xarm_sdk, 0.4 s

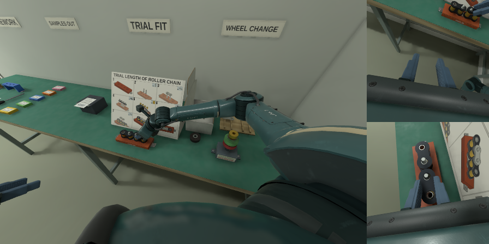R 560 -44 63, 50 49 -72, 71 -70 1, 25. L 435 283 146, 56 -44 -71, -61 -79 1, 36. Base. Head -29 42. Camera 103 -40 508, 65 -35 -67, -48 -88 0
right.set_servo_cartesian([559.6, -43.7, 62.8, 178.9, -44.2, 46.0])
right.set_gripper_position(193)
left.set_servo_cartesian([435.5, 282.8, 145.9, 179.1, -45.2, -36.9])
left.set_gripper_position(277)
base.move(0.0, 0.0, 0.0)
head.move(-28.6, 42.1)

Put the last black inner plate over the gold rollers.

right.set_servo_cartesian([559.5, -43.5, 58.6, 178.8, -44.2, 46.1])
right.set_gripper_position(9)
left.set_servo_cartesian([435.4, 282.8, 145.9, 179.1, -45.2, -36.9])
head.move(-28.5, 42.1)
